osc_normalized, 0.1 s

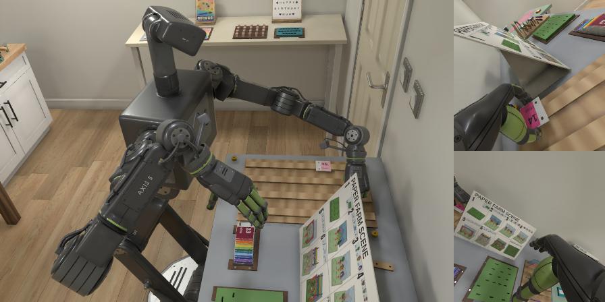R 302 -308 420, 0 0 -100, 100 0 0, 96, tips 15 -12 123, 21 106 124, 4 106 125, -13 107 122, -28 104 102. L 543 120 68, 1 -1 -100, -15 99 -1, 55, tips 15 -12 125, 23 -81 126, 6 -82 125, -10 -41 60, -21 -40 55. Base. Camera 506 -874 1069, -27 73 -63, 95 30 -7

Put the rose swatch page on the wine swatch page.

[0.000, 0.000, 0.000, 0.000, 0.000, 0.000, -1.00, 0.000, 0.000, 0.000, 0.000, 0.000, 0.000, 0.000, 0.000, 0.000, 0.000, 0.000, 0.000, 0.000, 0.000, 0.000, -0.150, 0.006, 0.045, 0.000, 0.003, -0.147, 0.16, 0.000, 0.000, 0.000, 0.000, 0.000, 0.000, 0.000, 0.000, 0.000, 0.000, 0.000, 0.000, 0.000, 0.000, 0.000, 0.000, 0.000, 0.000]
